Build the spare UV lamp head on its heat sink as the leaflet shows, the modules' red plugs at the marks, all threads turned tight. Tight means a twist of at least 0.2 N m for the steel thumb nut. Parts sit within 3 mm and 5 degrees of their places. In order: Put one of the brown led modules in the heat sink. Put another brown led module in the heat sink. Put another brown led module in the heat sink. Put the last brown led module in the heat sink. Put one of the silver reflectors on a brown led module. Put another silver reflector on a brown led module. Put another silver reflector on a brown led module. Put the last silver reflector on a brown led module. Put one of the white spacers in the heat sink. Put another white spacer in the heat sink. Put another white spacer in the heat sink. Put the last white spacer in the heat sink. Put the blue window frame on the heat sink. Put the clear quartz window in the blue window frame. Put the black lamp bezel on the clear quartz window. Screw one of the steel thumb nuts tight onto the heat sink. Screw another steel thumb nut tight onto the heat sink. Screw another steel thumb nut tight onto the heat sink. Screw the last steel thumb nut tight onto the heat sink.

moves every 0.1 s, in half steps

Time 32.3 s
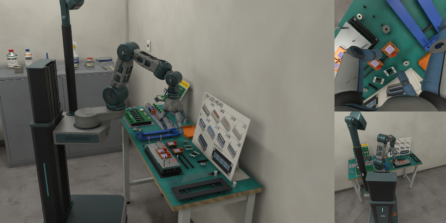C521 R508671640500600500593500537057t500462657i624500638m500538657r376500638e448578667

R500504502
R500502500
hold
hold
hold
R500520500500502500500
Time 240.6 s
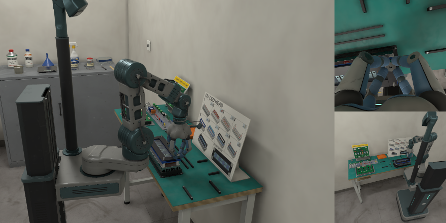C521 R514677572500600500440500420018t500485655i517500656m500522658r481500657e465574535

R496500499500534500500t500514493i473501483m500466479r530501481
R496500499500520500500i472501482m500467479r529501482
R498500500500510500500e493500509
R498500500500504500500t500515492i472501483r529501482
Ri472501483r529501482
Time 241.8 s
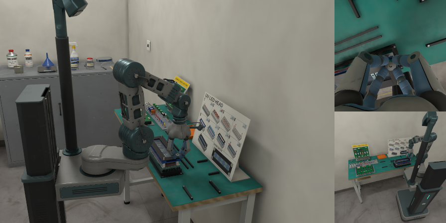C521 R514677572500600500434500424021t500482656i520500658m500522658r480500657e464574536

R498500500498390500500
R500500500500380500500e516498482
R500500500502378500500
R500500498500378500500t500498501i502500500r499500500
R500500502500380500500t500497501r498500500
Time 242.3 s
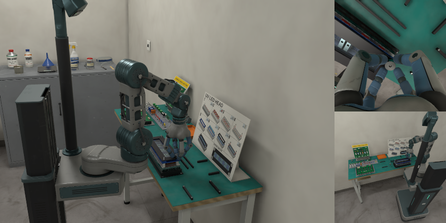C521 R514677572500600500534500406027t500478656i523500657m500524657r477500657e467573533

R500500500500380500500
R502500500500378500500
R500500500500378500500
R500500500500406500500t500499500m500501500
R500500500500452500500
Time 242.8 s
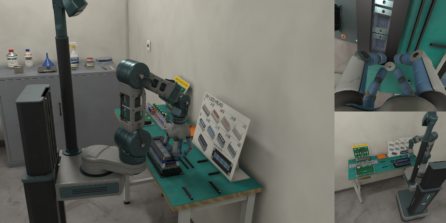C521 R514677572500600500598500482030t500476657i524500657m500525657r475500657e468573531

R500500500
Ri501500500
hold
Rt500504500i496500500m500495500r504500500
R500500500500502500500
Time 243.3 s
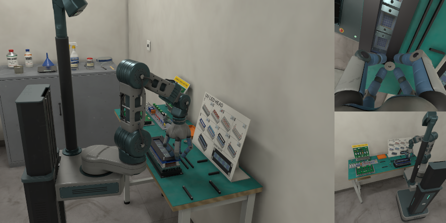C521 R514677572500600500599500487027t500477657i523500657m500523657r477500657e468573531

R500500500500506500500m500495500
R500500500500520500500t500504500i496500500m500495500r504500500
R500500500500538500500i496500500m500495500r499500500
R500500500500570500500t500499500i496500500m500500499r499500500e501502496
R500500498500602500500t500503499i495500498m500493497r506500498
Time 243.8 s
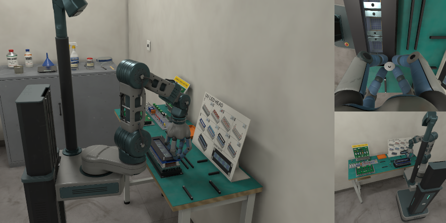C521 R514677572500600500587500450023t500479657i519500658m500521658r477500658e468574531

R498500496500618500500t500512494i485500491m500481490r520500490
R498500500500622500500t500519490i474500484m500471483r529500484
R500500500500622500500t500520489i471500481m500469481r529500483
R500498500502622500500t500518490r528500483
R498500500502622500500r529500482
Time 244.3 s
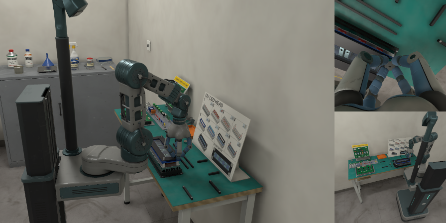C521 R514677572500600500495500400017t500482656i518500656m500518657r481500657e466574533

R498498500500618500500t500518490
R498498500500600500500
R500500500500576500500
R500500500500552500500
R500500502500534500500
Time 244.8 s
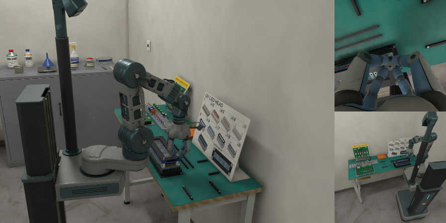C521 R514677572500600500432500427018t500482656i518500656m500518658r481500656e464574535

R500500502500520500500
R498500500500512500500t500516491i474500484m500472482r525500485
Rt500518490i471500482m500469479r527500483e493500507
Rm500469480
hold
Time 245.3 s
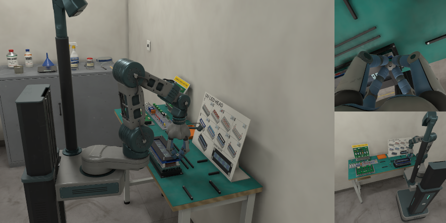C521 R514677572500600500427500432017t500482656i518500656m500518657r482500656e463574536

hold
R500498502500496500500t500509496i485500492m500484491r514500493
R500498502500482500500t500501500i501500500m500501500r501500500
R500500500500442500500t500498500i502500500m500502500r498500500
R500500500500404500500t500496500i504500500m500503500r496500500
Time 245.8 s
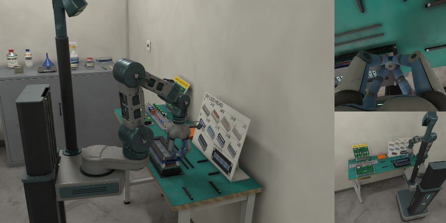C521 R514677572500600500449500414023t500479657i522500657m500521658r479500657e464574536

R500500500500384500500e516498482
R500500500500378500500
R500500500500378500500
R500500502500380500500i501500500m500503500r499500500
R500500500500380500500t500499500r499500500
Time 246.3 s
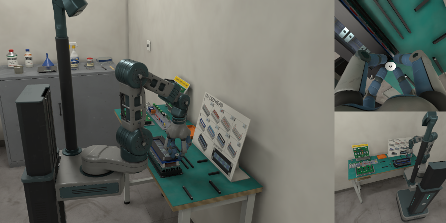C521 R514677572500600499553499415028t500477657i524500657m500524658r477500657e467573533

R500500498500378500500i501500500
R500500500500378500500t500498501r499500501
R500500500500388502500i501500501r499500501
R500500500500428502500r499500501
R500500500500472500500r499500500
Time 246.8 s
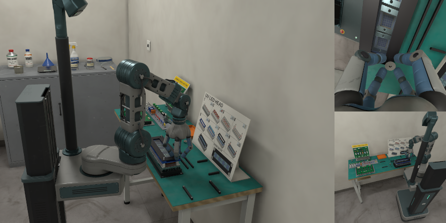C521 R514677572500600500599500487031t500475657i525500658m500525658r475500658e468573531

R500500500i501500500
hold
hold
R500500500500504500500t500505500i495500500m500494500r505500500
R500500500500506500500
R500500500500518500500t500505500i495500500m500494500r505500500
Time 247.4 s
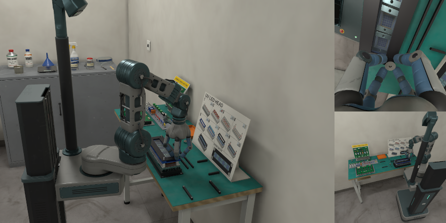C521 R514677572500600500599500486024t500479658i522500658m500521658r478500657e468573531

R500500500500536500500t500505500i495500500m500494500r505500500e503500496
R500500500500572500500t500501500i495500500m500499499r501500500
R500500500500602500500t500501499i499500499m500497498r502500499
R500500500500618500500t500509495i487500493m500484492r513500493
R500500500500622500500t500517492i476500486m500473486r524500487
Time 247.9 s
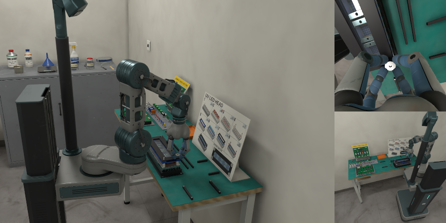C521 R514677572500600500566500425020t500481657i519500658m500520658r480500657e468573532

R500500500500622500500t500521488i469500480m500467479r531500480
R500500500500622500500t500520489i470500481m500468480r530500482
R500500500500624500500
R498500498500620500500m500466478r530500481
R500498500500598500500m500467479r529500482e494502503
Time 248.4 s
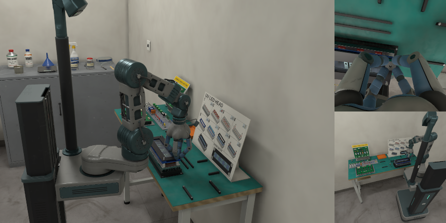C521 R514677572500600500464500407018t500482656i519500657m500519658r482500657e465574534

R500500500500574500500
R500500498500552500500
R498500498500536500500
R496500499500520500500e491500507
R498500498500512500500
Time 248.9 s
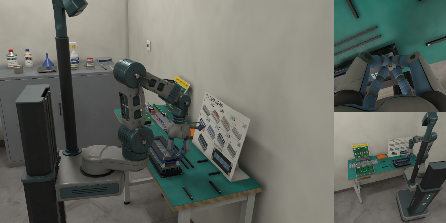C521 R514677572500600500428500430017t500483656i519500657m500519658r482500657e464574535

hold
hold
R498500498500494500500t500514493i476501486m500474485r522501487
R498500498500482500500t500505498i492500496m500491496r508500496
R498500498500442500500t500499500i501500500m500501500r499500500
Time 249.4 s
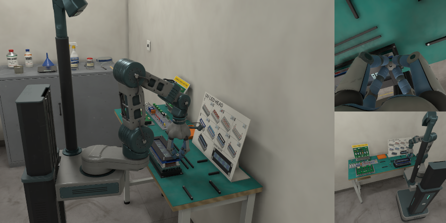C521 R514677572500600500430500428018t500482657i519500657m500520658r482500657e464574536

R500500500500402500500t500497500i503500500m500503500r497500500
R500502500500382500500t500496500i504500500m500504500r496500500
R500500500500378500500t500498499e514498482
R500500500500378500500m500503500
R500500500500378500500t500499500m500502499r499500500
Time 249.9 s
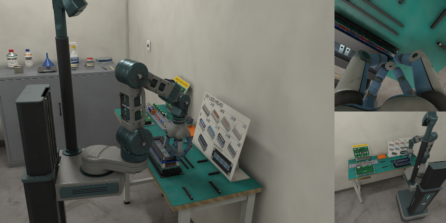C521 R514677572500600500523500403027t500478656i524500658m500524658r477500657e467574532

R500500502500378500500t500498501m500501499r499500500
R500500500500378500500r499500500
R500500498500380500500r499500500
R500500500500388500500
R500500500500428500500
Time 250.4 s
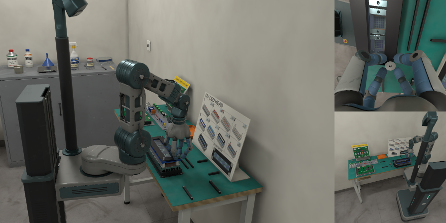C521 R514677572500600500597500475030t500476657i524500658m500525658r476500657e468573531

R500500500500472500500
hold
hold
Rt500499500
Rt500505500i495500500m500495500r505500500
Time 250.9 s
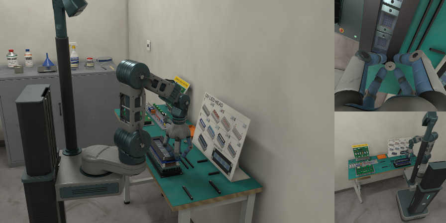C521 R514677572500600500599500487030t500476657i524500658m500525657r476500657e468574531

R500500500500504500500t500505500
R500500500500512500500t500505500i495500500m500495500
R500500500500526500500t500505500i495500500m500495500
R500500500500552500500t500500499i499500500m500497500r499500500
R502500500500588500500t500507496i488500494m500488494r512500494
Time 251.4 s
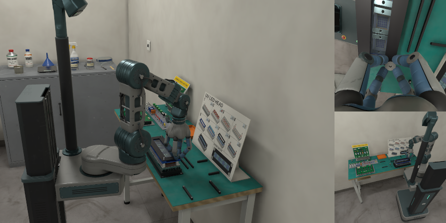C521 R513677572500600500594500467021t500481658i519500658m500521659r479500658e468573531

R502500500500612500500t500515492i477500487m500476486r524500487
R500500498500620500500t500521488i469500480m500468479r532500480e498500502
R498500498500622500500i471500481m500470481r531500481
R500498500500622500500t500518490r529500482
R500498500500624500500
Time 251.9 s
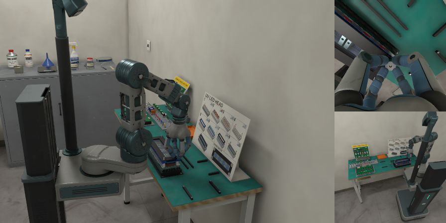C521 R514677572500600500518500402019t500483656i518500657m500521658r481500657e467573533

R500500498500626500500
R500500498502612500500i470500481m500468480
R500500498500588500500
R498500498500562500500e498500500
R496500497500542500500
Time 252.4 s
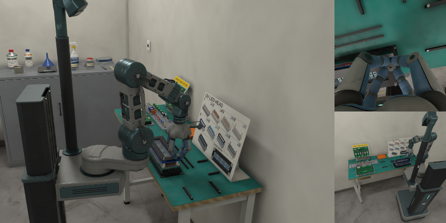C521 R514677572500600500437500423018t500484655i517500657m500522658r481500657e465574535

R494500499500526500500
R494500499500516500500t500515491i471501481m500467478r530501481e489504509
R496500500500508500500
Ri471501481m500469480r530501481
Rt500517491i471501481r529501481
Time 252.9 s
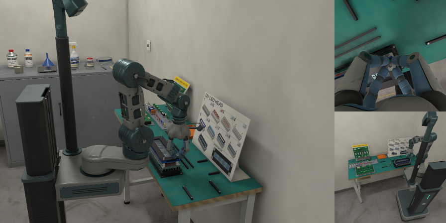C521 R514677572501600500426501433017t500483656i518500657m500519657r481500657e463574536

Ri471501481r529501481
Ri471501481r529501481
R498500500500498502500t500513494i477501487m500476486r523501487
R498500500500494502500t500504498i492500496m500492496r508500496
R498500500500480500500t500499500i501500500m500501500r499500500
R498500500500442500500t500497500i503500500m500503500r497500500
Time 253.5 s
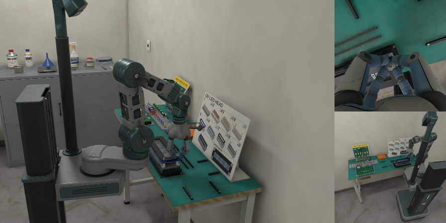C521 R514677572500600500430500428020t500481656i519500657m500521657r480500657e464574536

R498500500498402500500t500497500i503500500m500503500r496500500
R500500500498382500500
R500500500500378500500t500499499i501500499e516498482
R500500500500378500500t500499500i502500500m500501500
R500500500500380500500t500498501i503500500m500501500r499500500
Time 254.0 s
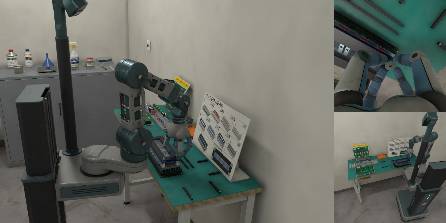C521 R514677571500600500524499403027t500478656i523500657m500524657r476500657e467573532

R500500502500380500500t500498501m500501500
R500500500500380502500m500501500
R500500498500378502500
R500500500500386500500t500499500
R500500502500428500500
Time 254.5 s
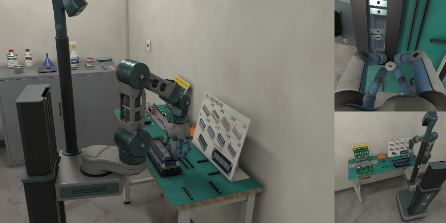C521 R514677572500600500597500476030t500476657i525500657m500525657r476500657e468573531

R500500500500474500500
R500500500500496500500
hold
hold
R500500500500502500500t500504500i495500500m500495500r504500500
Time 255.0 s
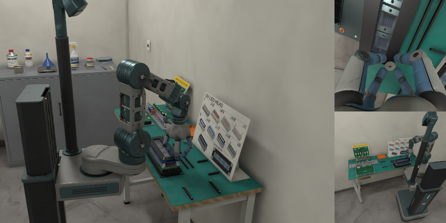C521 R514677572500600500599500487030t500475657i525500657m500525657r476500657e468573531

R500500500500506500500
R500500500500520500500i495500500m500495500r504500500
R500500500500538500500t500504500i495500500m500495500r504500500
R500500500500570500500t500504501i495500500m500499500r499500500
R500500500500602500500t500499500i498500499m500498499r501500499
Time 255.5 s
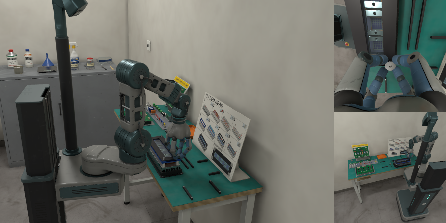C521 R514677572500600500587500450022t500480658i520500658m500522659r478500658e468573531

R500500500500618500500t500506496i487500493m500485492r514500493e498500500
R500500498500622500500t500514492i476500486m500473485r526500487
R500500498500622500500t500518489i470500481m500468480r530500482
R498498500500622500500m500471482
R498498500500622500500t500518490
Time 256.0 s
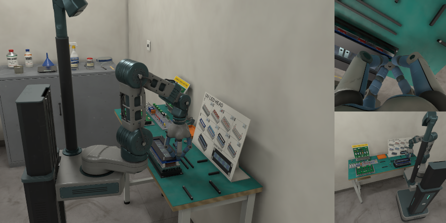C521 R514677572500600500495500400017t500482655i518500657m500518657r481500657e467574533

R498498502500618500500i472500482
R498498500500598500500i471500481
R498500500500576500500
R498500500500552500500t500516491m500469480
R498500500500534500500
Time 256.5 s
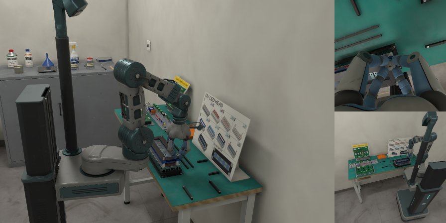C521 R514677572500600500432500427018t500482655i518500657m500519657r481500657e465574535

R498500502500520500500
R498500502500512500500m500471482
Re493502505
hold
hold
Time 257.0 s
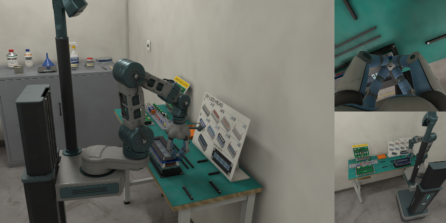C521 R514677572500600500426500432017t500482655i518500657m500518657r482500656e463574536

hold
R500500500500494500500t500508496i484500491m500485492r515500492
R500500500500482500500t500501500i501500500m500501500r501500500
R500500500500442500500t500498500i502500500m500502500r498500500
R500500500500402500500t500496500i504500500m500504500r496500500
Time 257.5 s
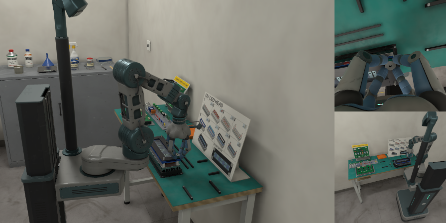C521 R514677572500600499449500414023t500479656i521500658m500521657r479500657e464574536

R500500500500382500500e514498482
R500500500500380500500
R500500500500380500500i503500500m500503500r498500500
R500498502500378500500t500498501r498500500
R500500500500378500500r498500500
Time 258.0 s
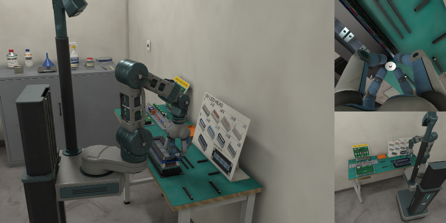C521 R514677572500600499554499416030t500476656i525500657m500525657r476500657e466574532

R500500498500380502500t500498501
R500500500500380502500t500498501i501500500m500501500r498500501
R500500502500386500500
R500500500500428500500
R500500500500472500500
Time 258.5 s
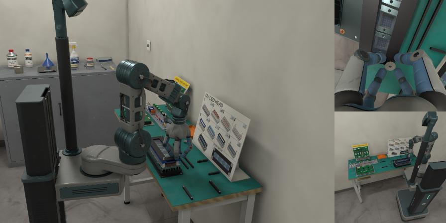C521 R514677572500600500599500487033t500474657i526500657m500526657r474500658e468574531

R500500500
hold
hold
R500500500500504500500t500505500i495500500m500496500r505500500
R500500500500508500500
R500500500500518500500t500505500i495500500m500496500r506500500
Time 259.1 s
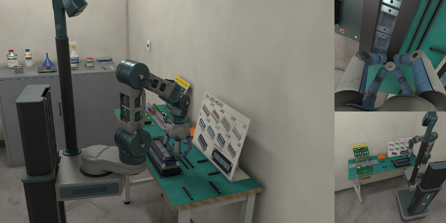C521 R514677572500600500599500485027t500478657i523500657m500524657r477500658e468574531

R500500500500536500500t500505500i495500500m500496500r506500500e503500496
R500500500500570500500t500505500i495500500m500496500r506500500
R500500500500602500500t500500499i495500500m500495500r501500499
R502500500500618500500t500505498i492500496m500493497r508500496
R500500502502622500500t500513493i480500489m500482490r522500488
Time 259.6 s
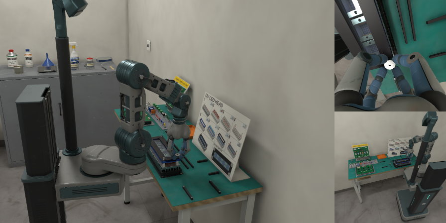C521 R514677571500600499566500425022t500477658i521500659m500518657r476500660e468574531

R497500506502622500500t500523488i471500482m500475484r535500480
R497504506500624500500t500525486i468500479m500476483r530500481
R501502506500622500500t500524487m500474483r527500483
R504500503500620500500i467500479m500477485r524500484e497500510
R502500502500600500500t500521489i466500478m501476485r526500484
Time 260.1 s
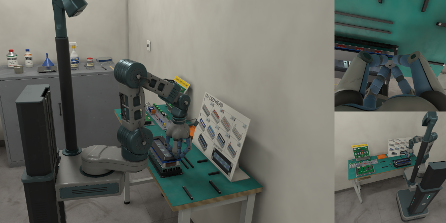C521 R514677572500600500465500406018t500480657i520500658m500517655r483500657e465574534

R500500498500576500500i467501479m501474484r528501483
R504502500500554498500i468501479m501473482r526501483
R508502499500536498500i467501480m501477485r524501485
R507502495500522500500i466501479m502477485r524501485
R507502495500514500500i465501478m502476485r524501485e494500513
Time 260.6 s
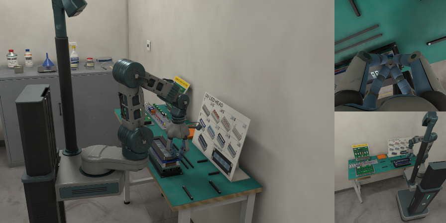C521 R513677572500600500429500429017t500479657i522500658m500515654r485500656e464574535

Ri465501477m502476484r524501484
Ri467501478m502477485r526502483
R504502498t501521489i467502478m503476485r526502483
Rt501521489i467502479m503476485r527502483
Rt501521489i467502479m503476485r527502483
Rt500511495i482501491m502487493r514501493
Rt500501500i500500499m500501500r499500500
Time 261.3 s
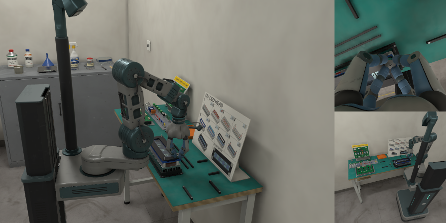C521 R513677572500600500427500432018t500479657i520500658m500516655r483500657e463574536

Rt500498500i502500500m500502500r498500500
Rt500496500i504500500m500504500r496500500
Rt500493500i508500500m500508501r491500500
R502500498t500493500i506500500m500510502r490500500
Rt500497500m500507502
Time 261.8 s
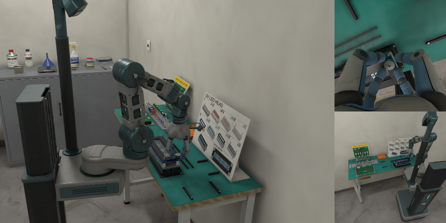C521 R514677572500600500427500432035t500471658i528500658m500526656r473500657e463574536

Rm500504501r497500500
hold
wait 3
R500492500
R500478500
R496466513500496500500
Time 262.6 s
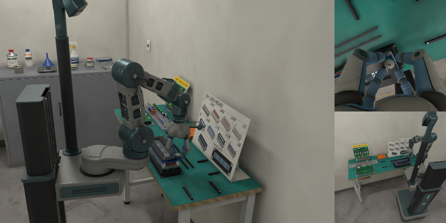C521 R514675572500600500427500432037t500471658i528500658m500528657r471500657e462574535

R486460536500488500500
R481466559500470500500
R477482571498444500500
R475496572498422502500
R476500567500412502500
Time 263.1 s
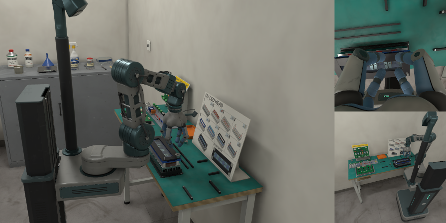C521 R509668586500600499457500410037t500471658i528500658m500528657r471500657e463574539

R479500561500408500500
R481500555500404500500
R480500553500402500500
R482500551502402500500
R484500548502402500500
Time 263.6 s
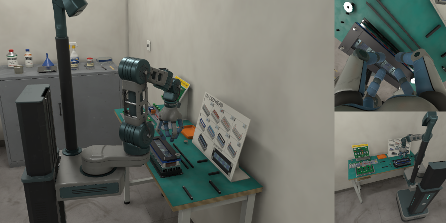C521 R504668601500600500542499409037t500471658i528500658m500528657r471500657e468573546

R484500546500402502500
R484500548500402500500
R484500548500402500500
R484500546500402500500
R484500546500402500500
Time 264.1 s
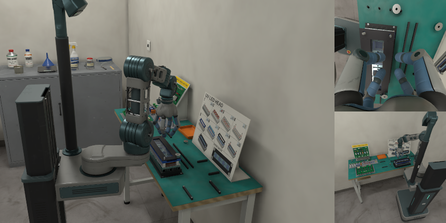C521 R500668614500600499597500477037t500471658i528500658m500528657r471500657e472574554

R484500548500402500500
R482500553500404500500
R481500555500406500500
R479500559502406500500
R478502565502410502500
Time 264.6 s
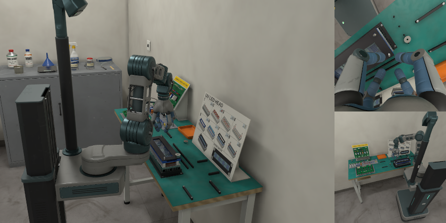C521 R495668628500600500580500560037t500471658i528500658m500528657r471500657e474575565

R477506571500420500500
R476512567500438500500
R479516555500462500500
R488516534502484500500
R496508515502496500500
